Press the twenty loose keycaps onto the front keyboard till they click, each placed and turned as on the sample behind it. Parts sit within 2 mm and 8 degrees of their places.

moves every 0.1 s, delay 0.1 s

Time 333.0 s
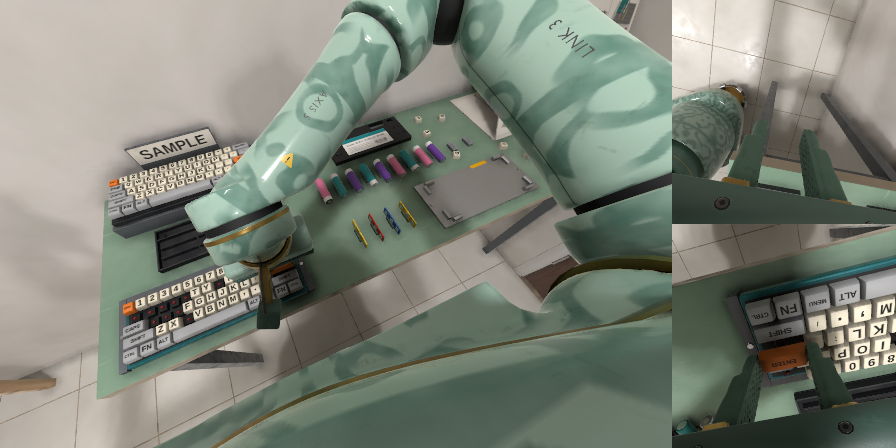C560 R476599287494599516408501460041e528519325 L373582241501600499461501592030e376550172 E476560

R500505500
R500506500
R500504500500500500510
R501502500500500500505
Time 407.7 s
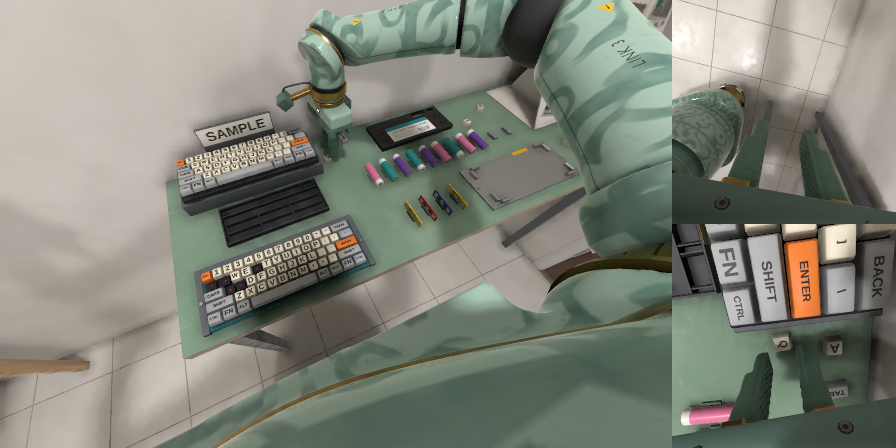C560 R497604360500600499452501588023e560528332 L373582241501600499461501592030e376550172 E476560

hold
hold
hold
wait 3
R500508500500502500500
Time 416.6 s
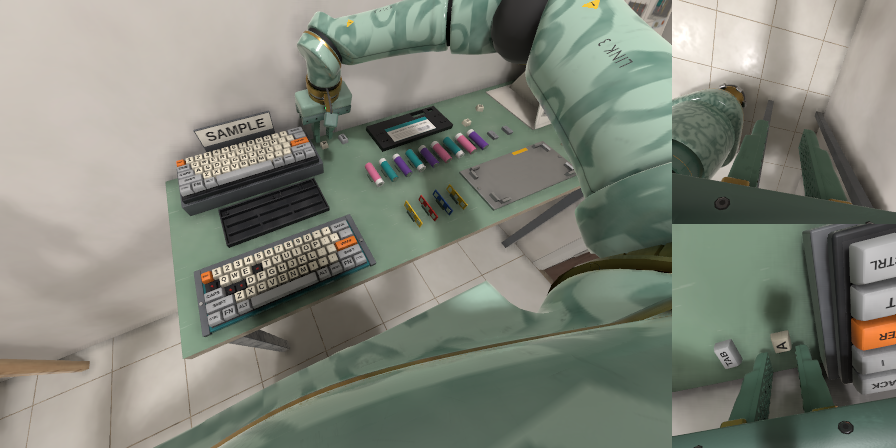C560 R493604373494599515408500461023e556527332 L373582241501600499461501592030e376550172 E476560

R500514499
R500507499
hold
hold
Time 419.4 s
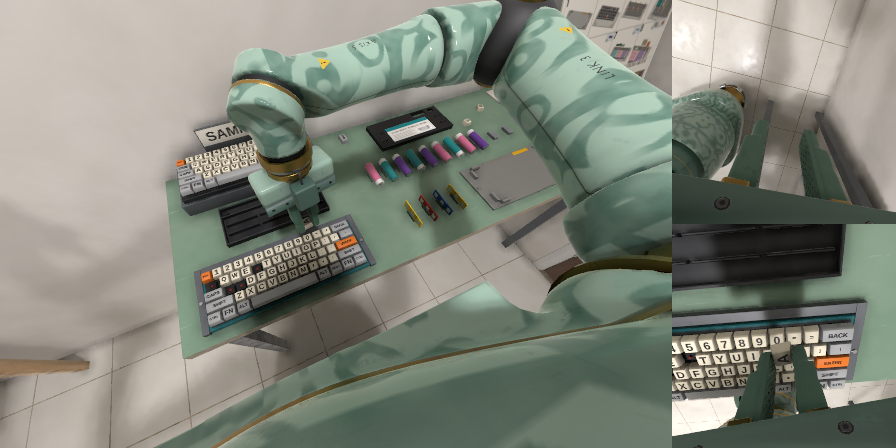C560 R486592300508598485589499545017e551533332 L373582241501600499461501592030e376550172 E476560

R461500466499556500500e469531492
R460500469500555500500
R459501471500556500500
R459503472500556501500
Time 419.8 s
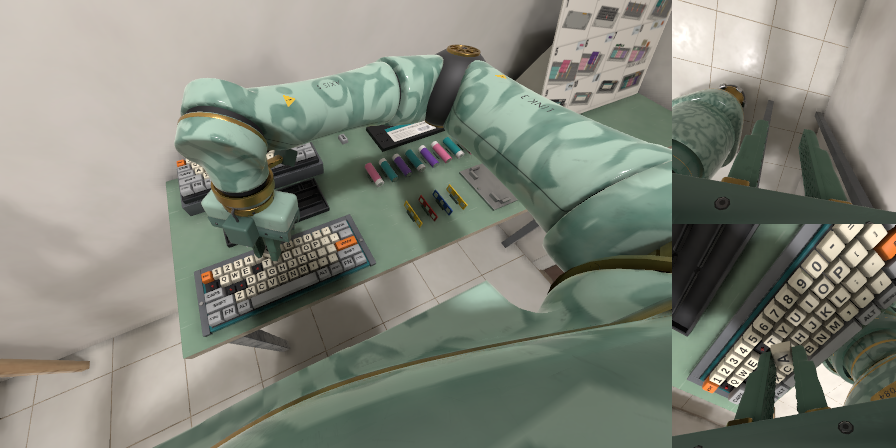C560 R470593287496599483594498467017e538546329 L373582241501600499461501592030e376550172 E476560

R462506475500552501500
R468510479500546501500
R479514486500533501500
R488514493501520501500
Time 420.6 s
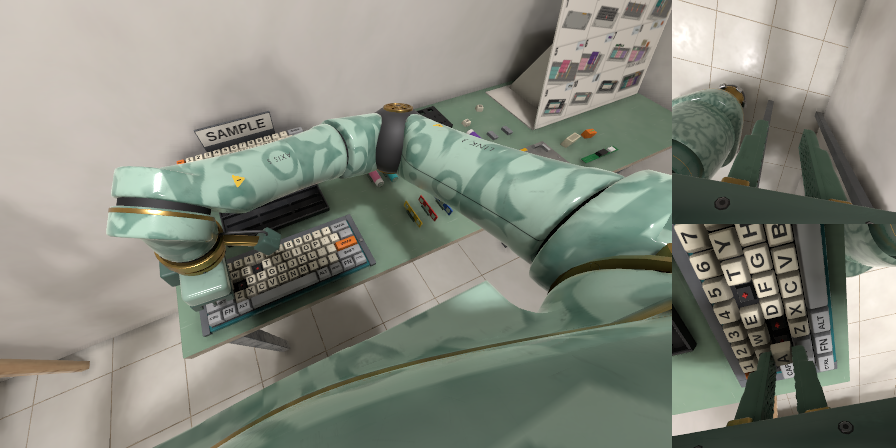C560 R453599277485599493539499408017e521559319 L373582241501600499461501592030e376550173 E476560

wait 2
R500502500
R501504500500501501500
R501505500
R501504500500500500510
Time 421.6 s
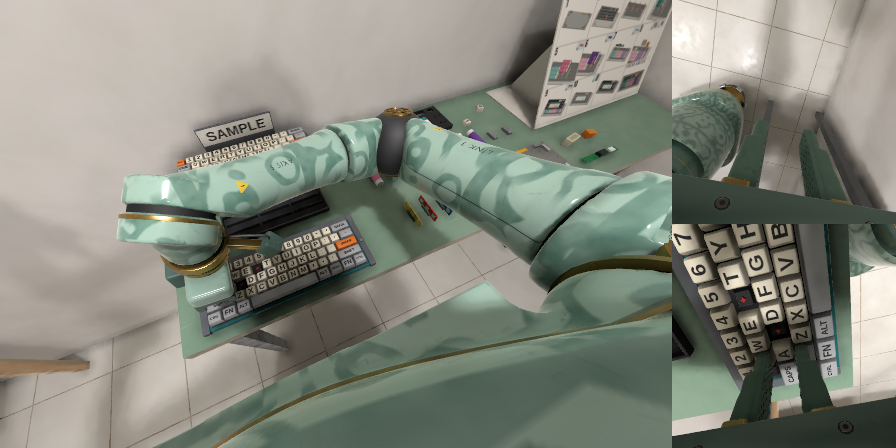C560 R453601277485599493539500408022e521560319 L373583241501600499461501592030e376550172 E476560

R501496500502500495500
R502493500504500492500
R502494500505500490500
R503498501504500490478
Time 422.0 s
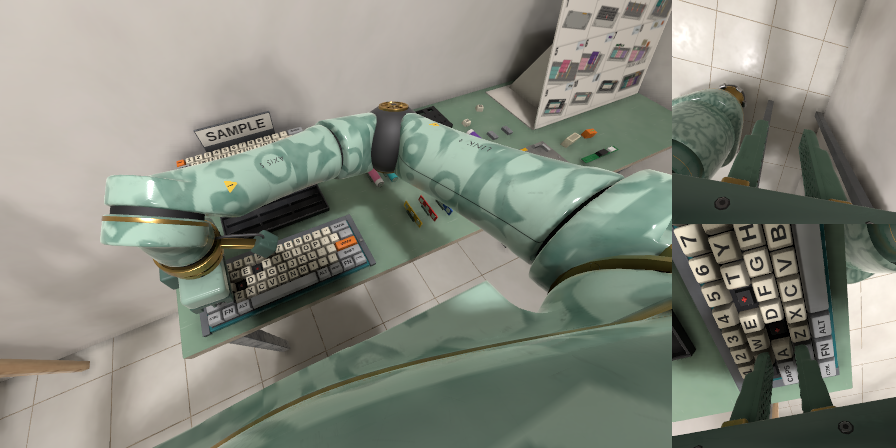C560 R453600277490599496539500408022e518557318 L373582241501600499461501592030e376550172 E476560

R502502500503500493500
R501503500
R500503500
R500504500
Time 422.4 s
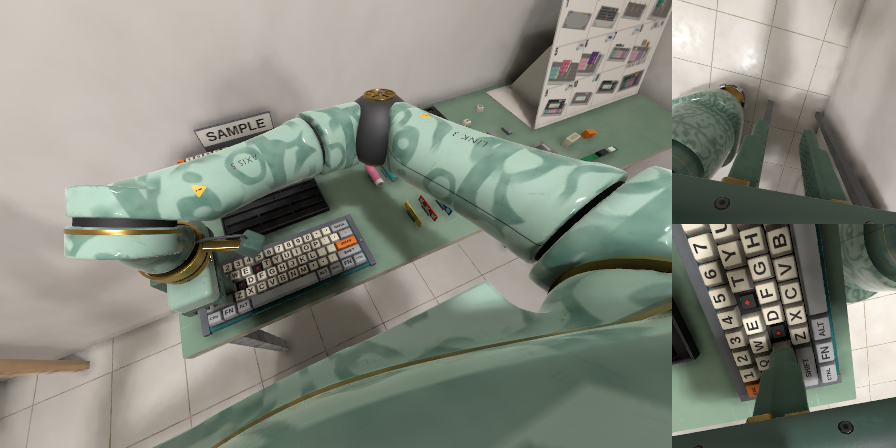C560 R454600277500600500539500408000e514553317 L373583241501600499461501592030e376550173 E476560

R500508499
R501511499
R501510500
hold
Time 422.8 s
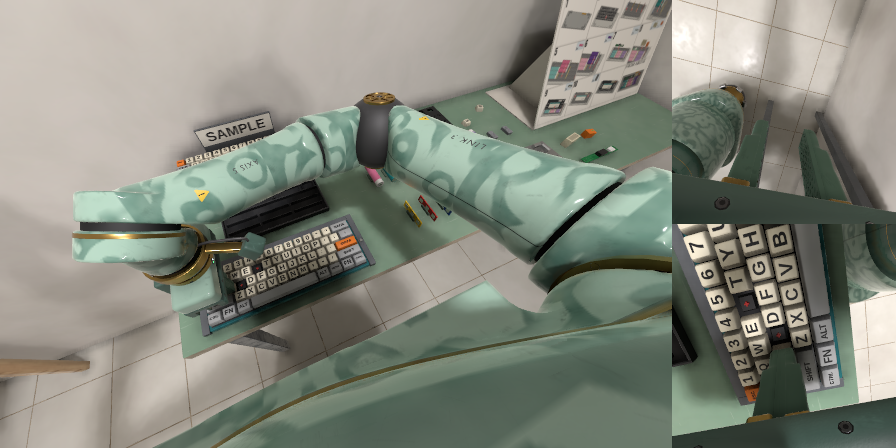C560 R453602278500600500539500408000e514554317 L373582241501600499461501592030e376550173 E476560

hold
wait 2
R501502499
R502496501499499499523
R512490509499497500500
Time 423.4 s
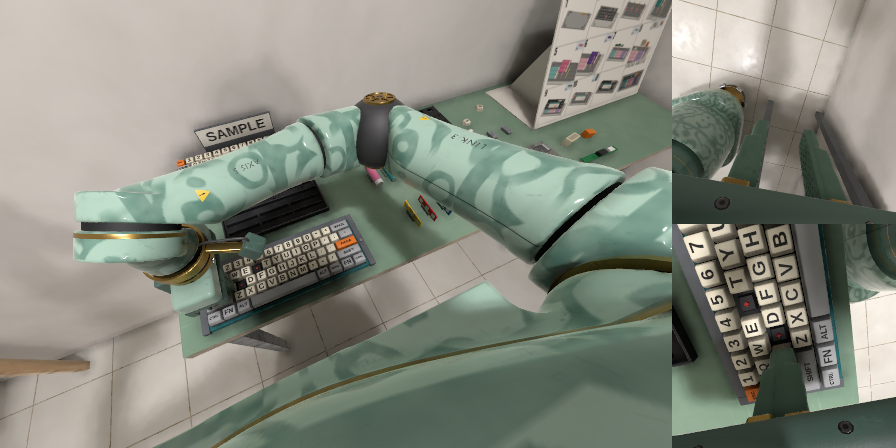C560 R454602277500600500539500408000e514554317 L373583241501600499460501592030e376550173 E476560

R524487520500493500500
R539491532500489500500
R547496541500486500500
R552499544500483500500
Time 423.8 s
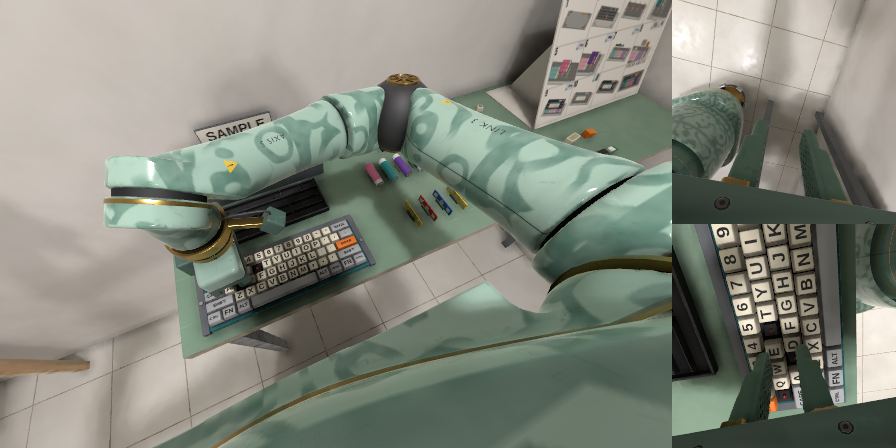C560 R466598287500600499549499413023e530550326 L373582241501600499461501592030e376550173 E476560

R554499545500482500500
R554499545501482499500
R553500545501482499500
R553500545500481499500
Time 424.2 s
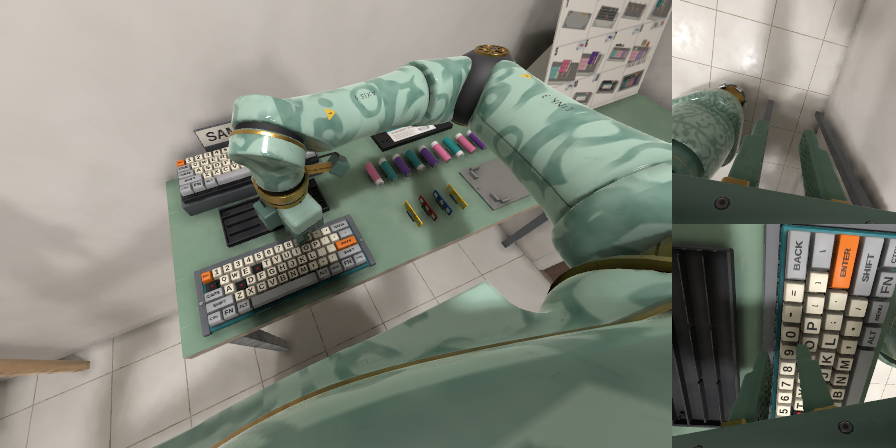C560 R488598305500600500569500428023e559545331 L373582241501600499461501592030e376550172 E476560

R554500545500481499500
R554499545501482499500
R554499545501482500500
R553499545500482500500
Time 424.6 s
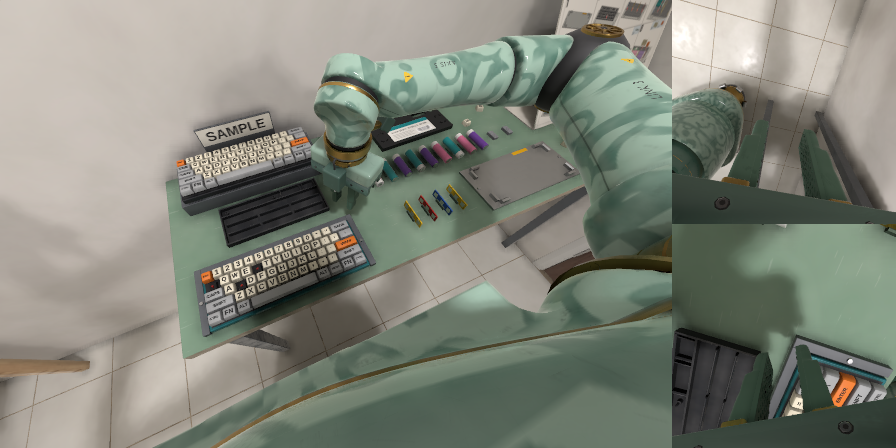C560 R507598321500600499584500446023e579540328 L373582241501600499461501592030e376550172 E476560

R554500544500482499500
R554500545501482499500
R553500544501482499500
R553499544501482499500
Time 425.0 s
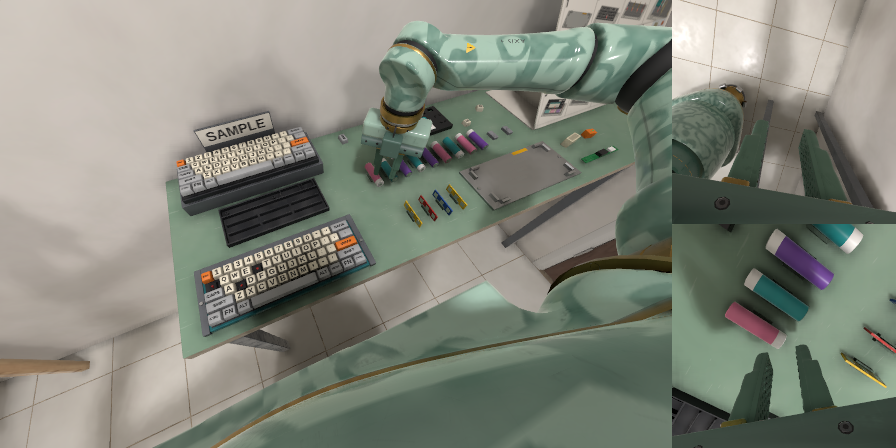C560 R532598342499600499596500473023e602536317 L373582241501600499461501592030e376550172 E476560

R553500545501482499500
R553500545500482500500
R553500544500482500500
R553500544501482499500
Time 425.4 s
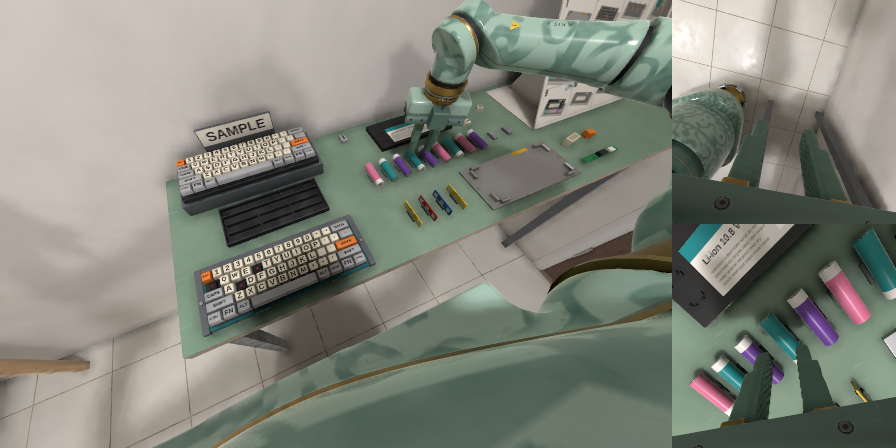C560 R554598360499600499600501499023e608535312 L373582241501600499461501592030e376550172 E476560

R553499544501481499500
R552499544501481499500
R551500544501482500500
R547504541501484500500
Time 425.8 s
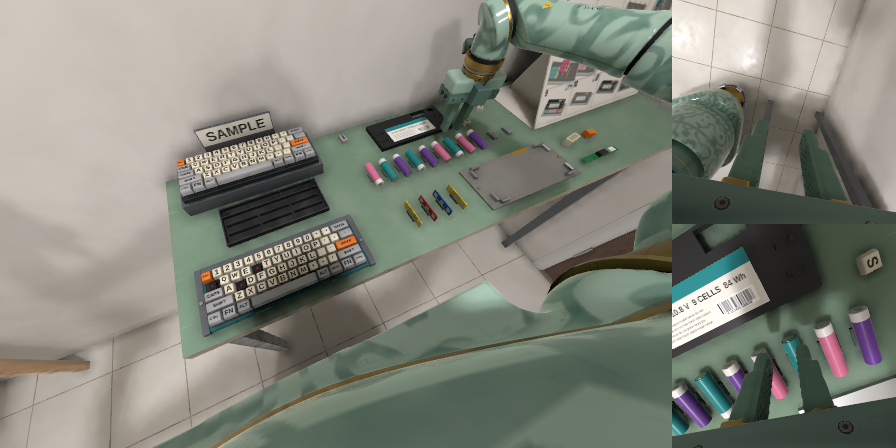C560 R574598376499600499597501522023e607534313 L373582241501600499461501592030e376550172 E476560

R541508535501485499500
R528514524501489499500
R515516514501493499500
R506511507
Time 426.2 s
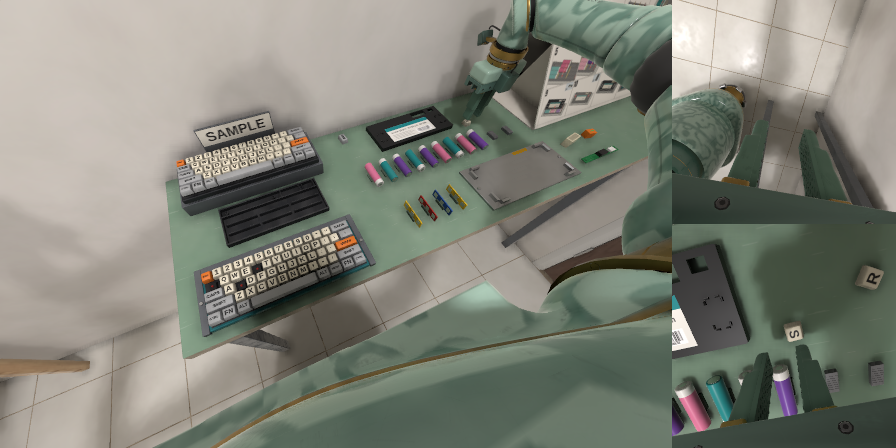C560 R592603390499600499590502543023e598537319 L373582241501600499461501592030e376550172 E476560

R501504502
hold
hold
R499508500
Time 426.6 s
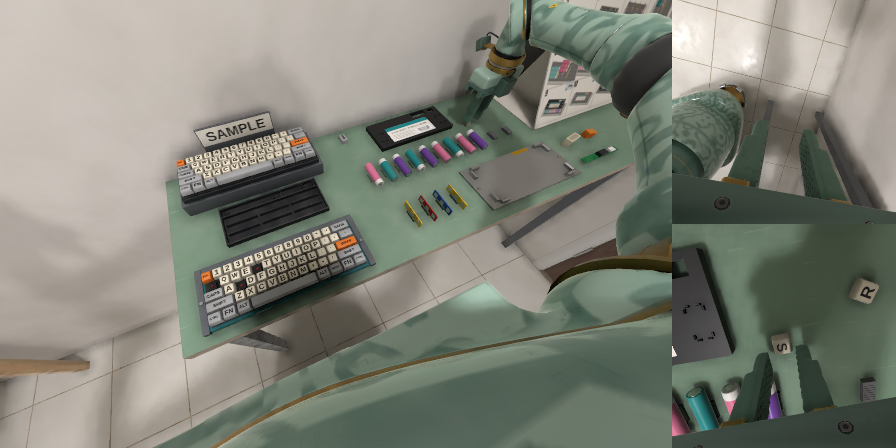C560 R592604391499600500590501544023e597538320 L373582241501600499461501592030e376550172 E476560

R500515500500501500500
R500514500
R500507500
hold
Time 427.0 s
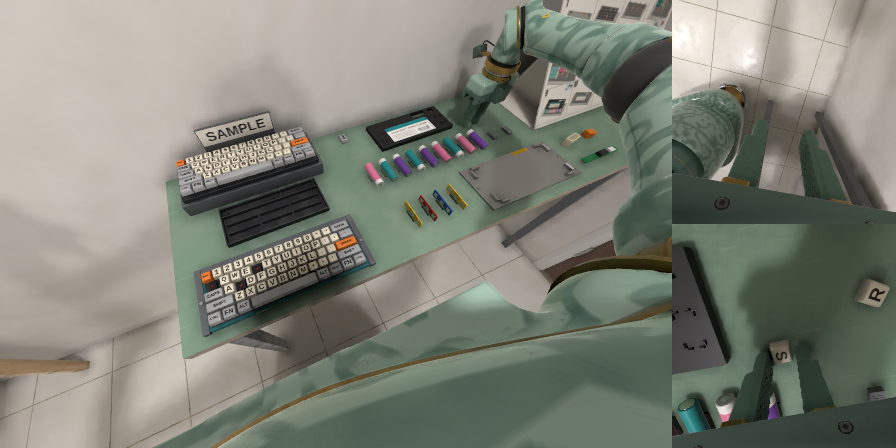C560 R592609391499600500590501543023e596540320 L373582241501600499461501592030e376550172 E476560

hold
R500500500500500500491
hold
hold
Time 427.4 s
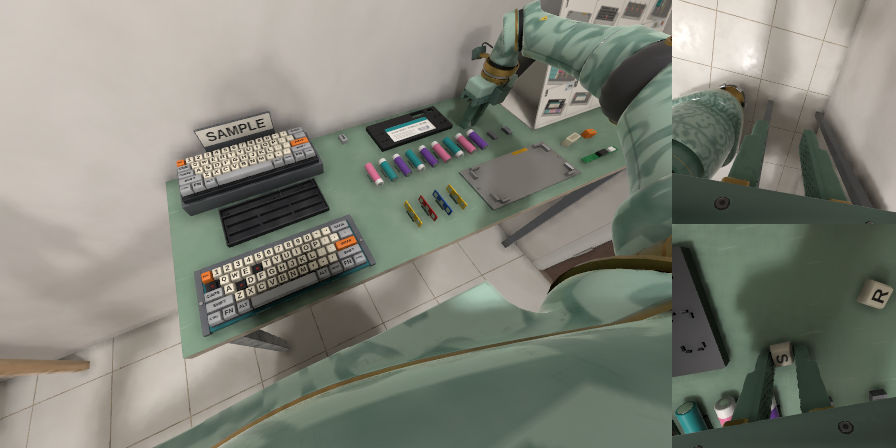C560 R592609391499600500590501543017e596540321 L373582241501600499461501592030e376550173 E476560

hold
R499490498500500500495
R495480495500499500500
R485473487500496500500
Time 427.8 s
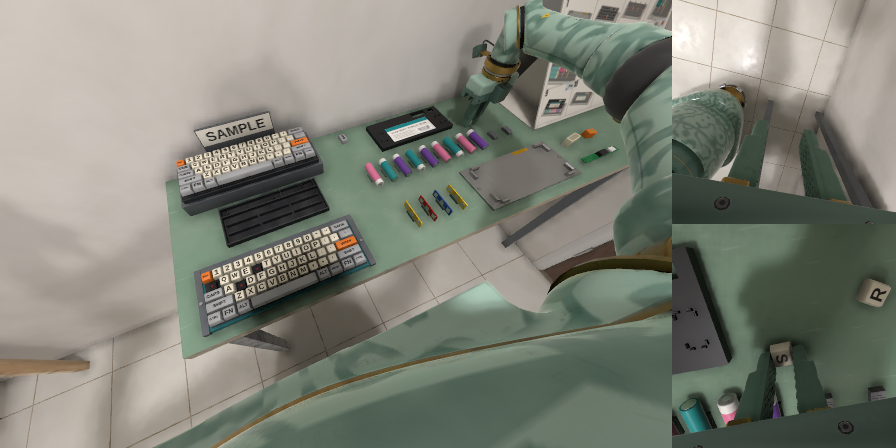C560 R592607391499600500590501544017e597540320 L373582241501600499461501592030e376550172 E476560

R475474478500492500500
R464482468500487500500
R455491461499485500500
R451498458499484500500e512495490
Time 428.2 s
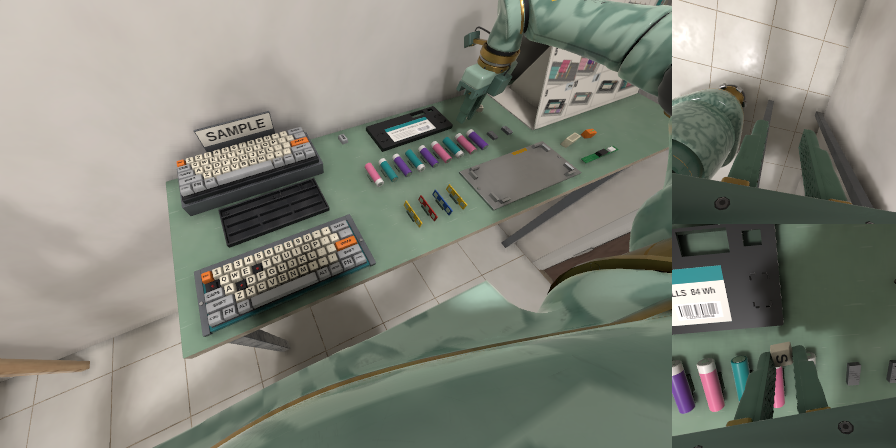C560 R580599381500600501583499556017e605534314 L373582241501600499461501592030e376550173 E476560

R450499457499483501500e507495494
R450500457499483501500
R450500457499483501500
R450500457499483500500
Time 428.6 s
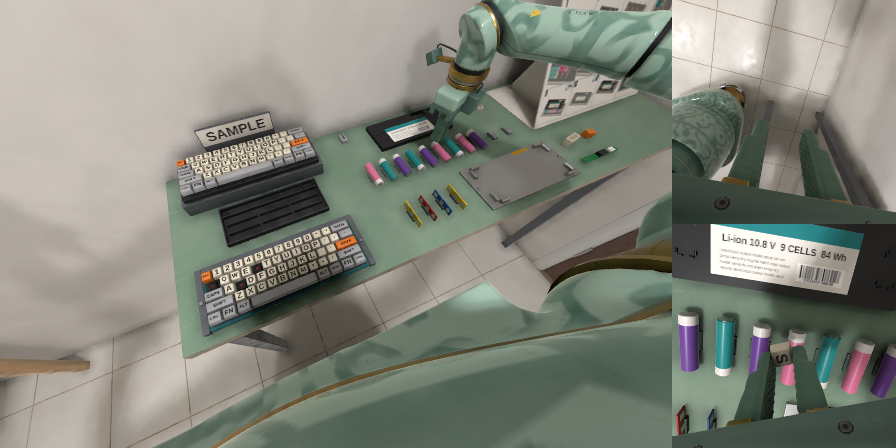C560 R557598361500600500565499576017e608533312 L373583241501600499461501592030e376550173 E476560

R450500457499484500500
R450500457499484500500
R449500456499483501500
R449500456499483501500
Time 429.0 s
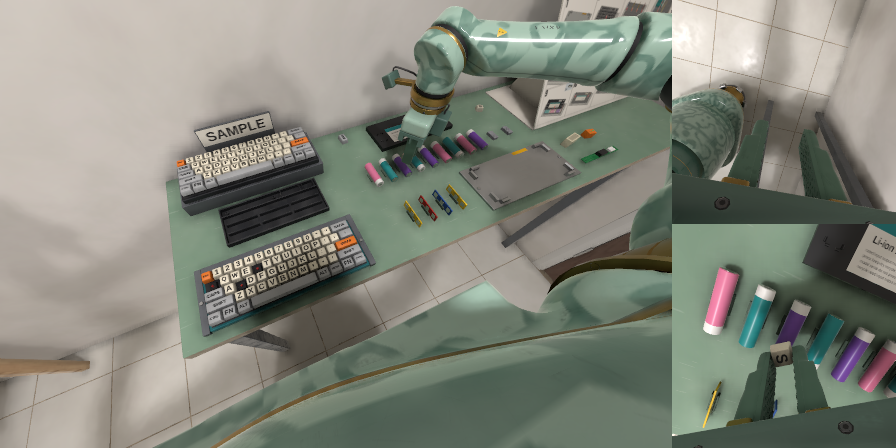C560 R539598346501600500549499587017e604533315 L373583241501600499461501592030e376550173 E476560

R449500457499483501500e468498520
R449500457499483501500
R449500456500483500500
R450500456499483500500
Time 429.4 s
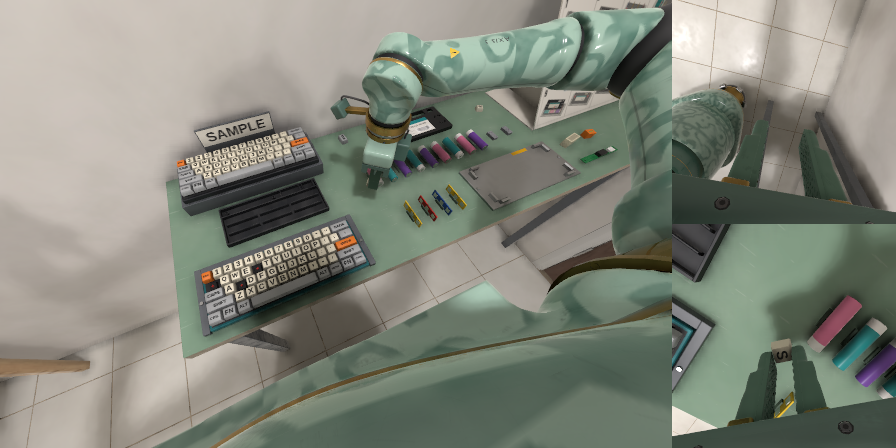C560 R518598329501600500526500596016e591533323 L373583241501600499461501592030e376550173 E476560

R450500457499483501500
R450500457499483501507
R449500456500483501500
R449499456500484501500
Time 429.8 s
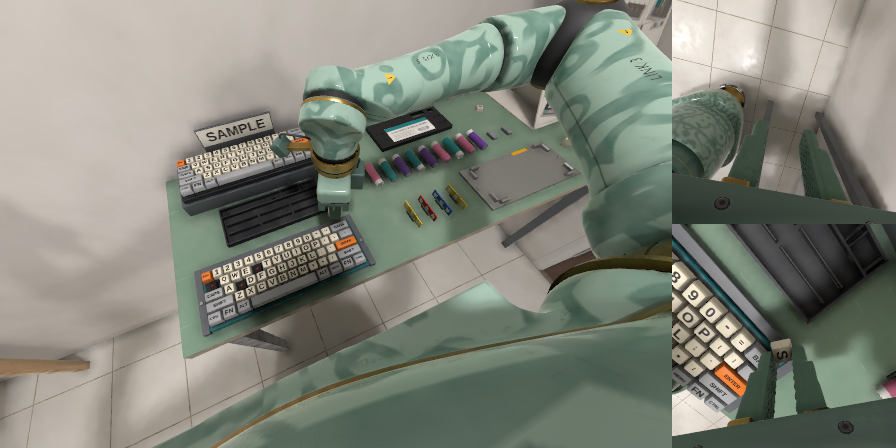C560 R495598309501600500499500600016e562534332 L373583241501600499461501592030e376550173 E476560

R449499456499484501500
R450500456499483500500
R451500456499483500500
R454500459499484501500
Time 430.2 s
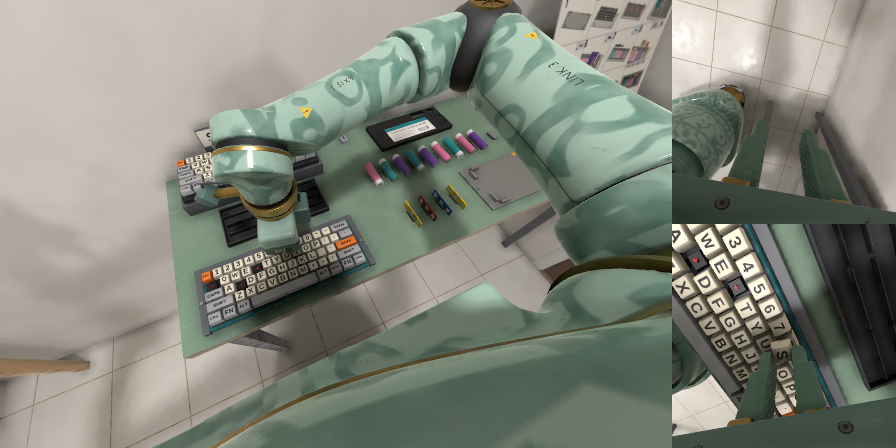C560 R474598292502600500476500597016e535534329 L373583241501600499461501592030e376550173 E476560

R459501464499486501500
R469503473500490501500
R479504481500494501500
R489503490
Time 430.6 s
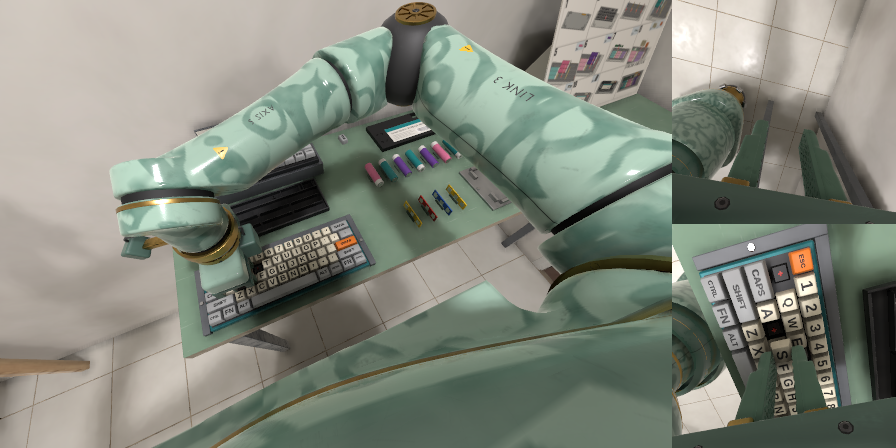C560 R462599282501600500462500593016e521535324 L373583241501600499461501592030e376550173 E476560

R496501496
hold
hold
R500502500
R500505500500499500500
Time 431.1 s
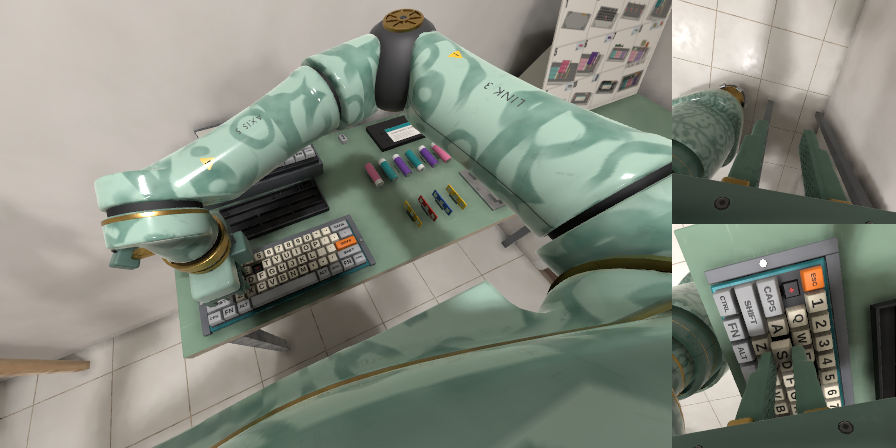C560 R460600280501600500461501592016e518535322 L373583241501600499461501592030e376550173 E476560

R500506500
R500504500500500500510
R500502500500500500506
hold
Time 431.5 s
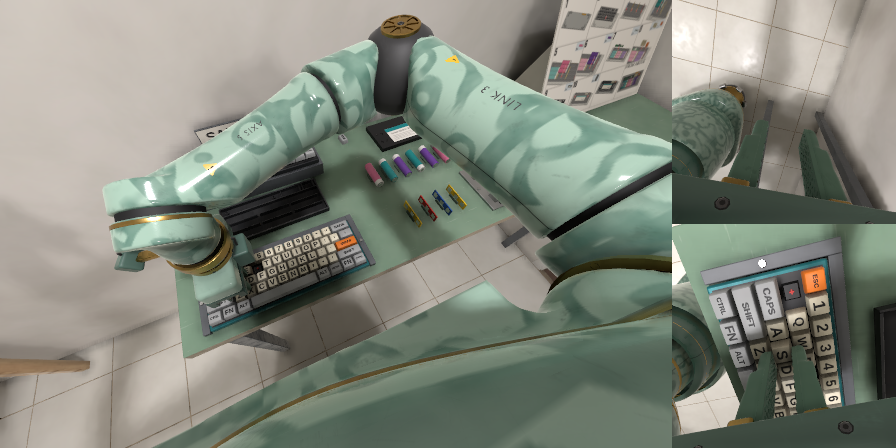C560 R460602280501600500461501592018e517537322 L373583241501600499461501592030e376550173 E476560

hold
R500499499
R498496498
R496493497500500500478
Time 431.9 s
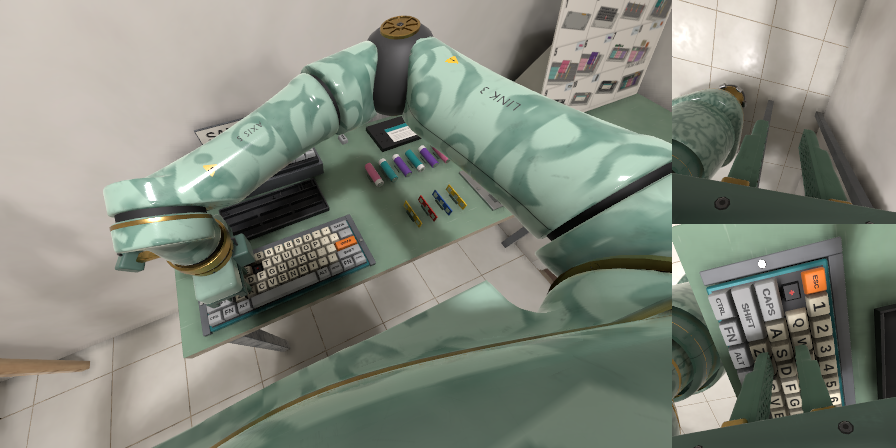C560 R460602280501600500460501592022e517537322 L373583241501600499461501592030e376550173 E476560

R496495498
R498500499
R500503500
R500504500
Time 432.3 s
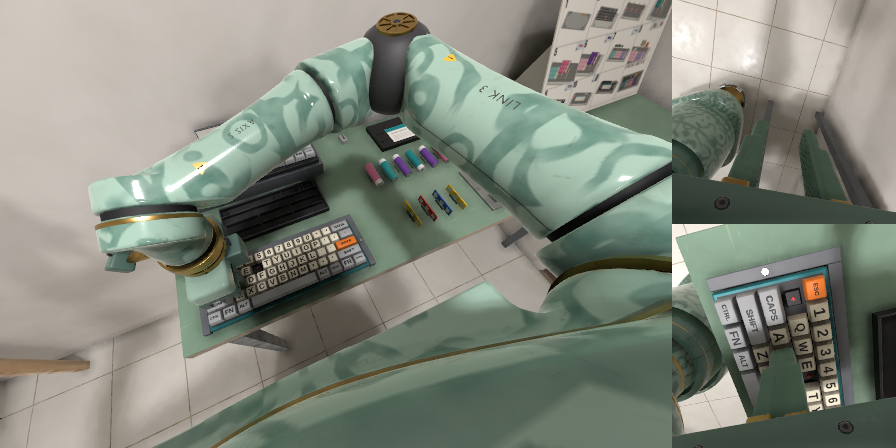C560 R458601279501600500460501592000e516536321 L373583241501600499461501592030e376550173 E476560

R500508500
R501511499
hold
R501509500
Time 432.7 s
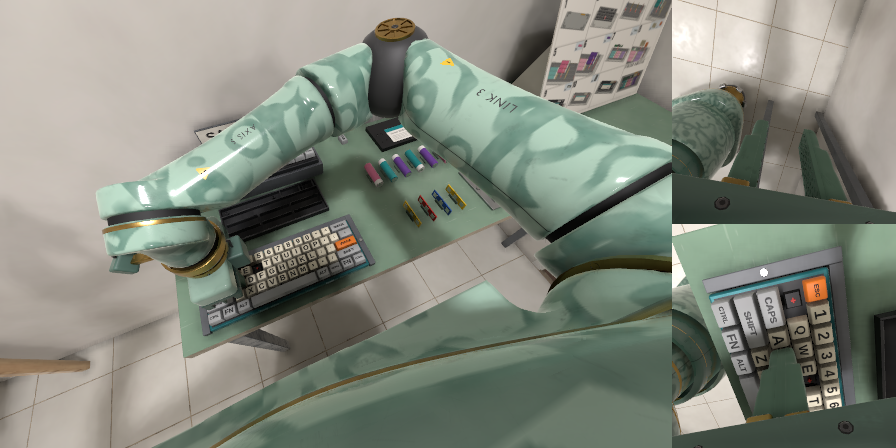C560 R458602280500600500460500592000e516537321 L373583241501600499461501592030e376550173 E476560

hold
hold
R501502500
R503496501500500500523
R511491509500496499500
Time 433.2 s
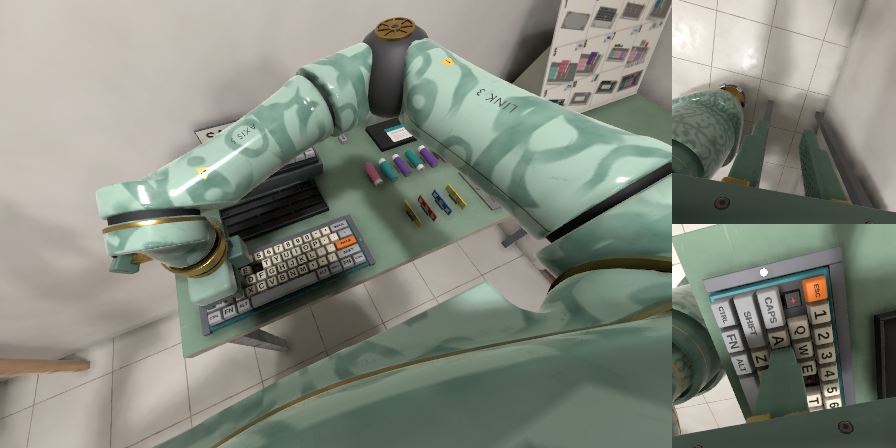C560 R458602280501600500460500592000e516537321 L373583241501600499460501592030e376550173 E476560

R522487519500490499500
R534491531501484499500
R542496541501479498500
R545498546502475497500e553487518
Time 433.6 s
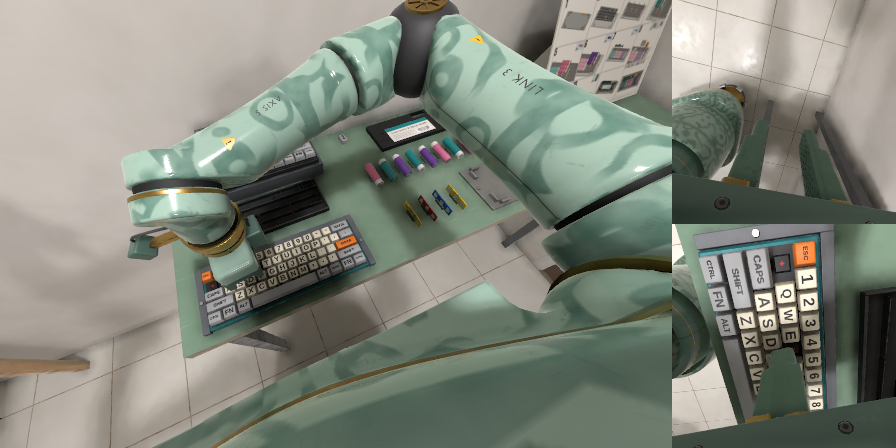C560 R469599289502600501445500584022e531530328 L373583241501600499461501592030e376550173 E476560

R545499547502473497500e553487513
R542500550502473498500
R539499552503473498500
R535499555503473498500
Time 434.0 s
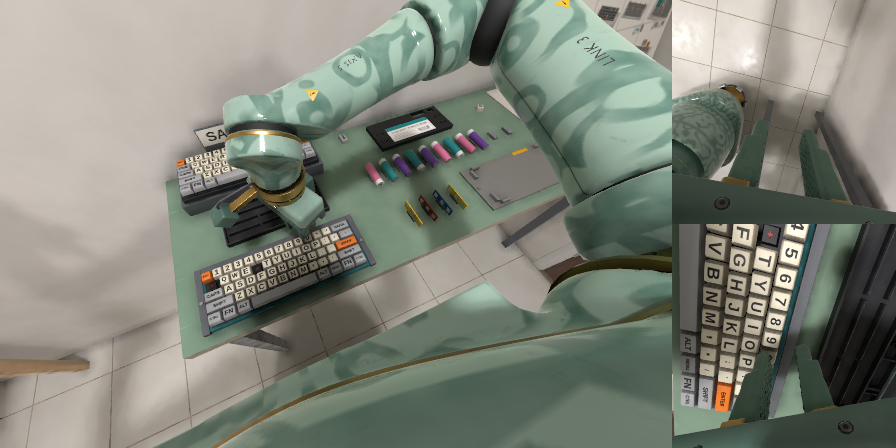C560 R487598309503600504418500558023e553524331 L373582241501600499461501592030e376550172 E476560

R531499557503473498500
R526500560503473498500
R521499562504473499500
R516499562504473499500
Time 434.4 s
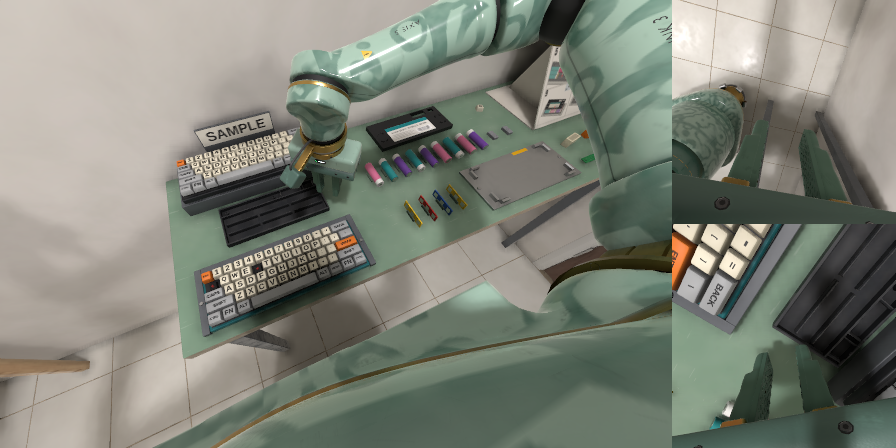C560 R499598332502600508402500522023e568521330 L373582241501600499461501592030e376550172 E476560

R513499564504473499500
R509499565504474500500
R506500564504474500500
R503504558503475500500
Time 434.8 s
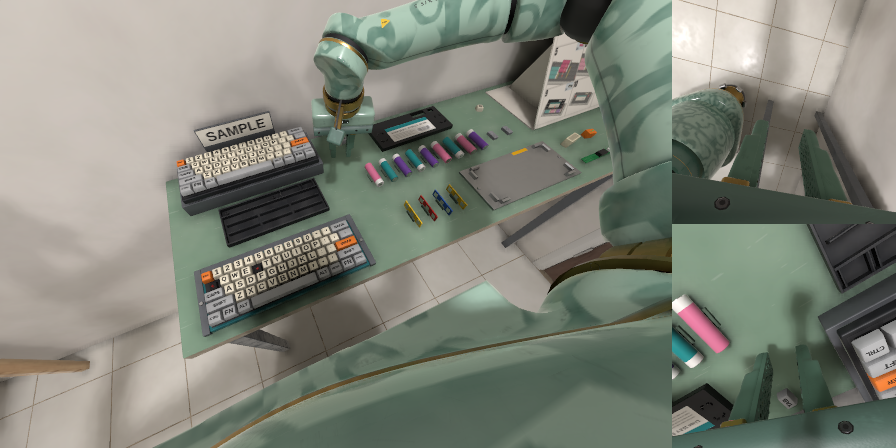C560 R504598359497599513401500484023e570521330 L373582241501600499461501592030e376550172 E476560

R502509551503478501500
R501513535503484501500
R500515520502490501500
R499510508
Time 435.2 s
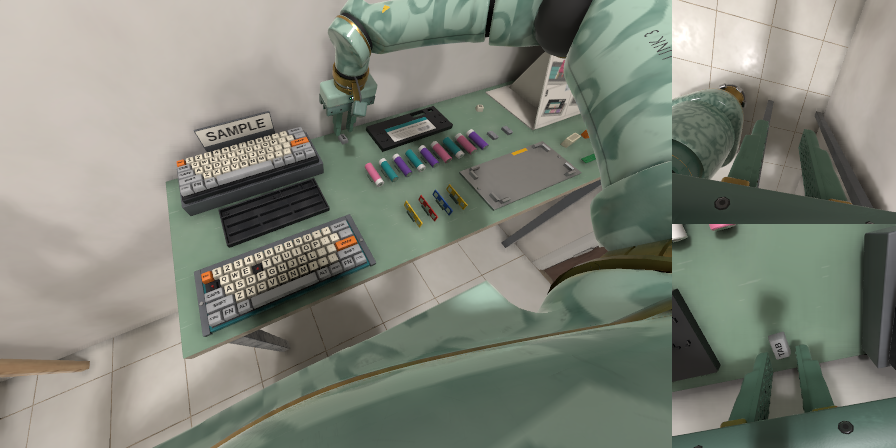C560 R505602377493599514410499457023e566526331 L373582241501600499461501592030e376550172 E476560

R499504503501499500500
hold
hold
R500507499
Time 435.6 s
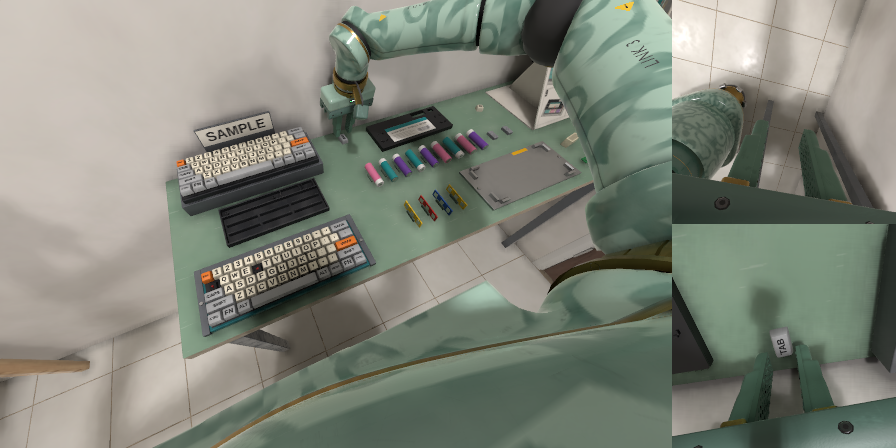C560 R505604378492599514411500455023e566527331 L373582241501600499461501592030e376550172 E476560

R500515499
R500514500
R500507500
hold
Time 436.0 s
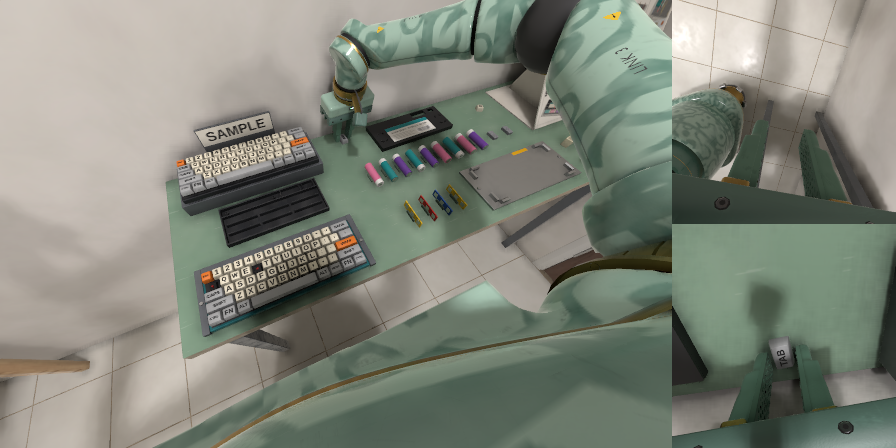C560 R505609378492599515411500455023e565530331 L373582241501600499461501592030e376550172 E476560

hold
hold
R501499500500499500491
hold
